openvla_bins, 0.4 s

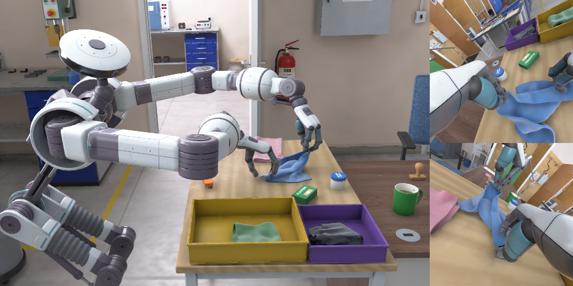R 193 114 1667, 21 92 32, 95 -11 -30, 42, tips 21 27 153, 29 90 155, 6 89 155. L 372 18 1688, 6 94 33, -51 -25 82, 0, tips 21 -49 153, 33 -56 153, 6 -66 154. Base. Camera 757, -3 -93 -37

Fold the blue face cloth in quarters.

128 130 129 128 128 128 91 128 128 128 128 128 128 128 128 128 128 128 128 128 128 128 0 128 128 128 128 128 128 128 128 128 128 128 128
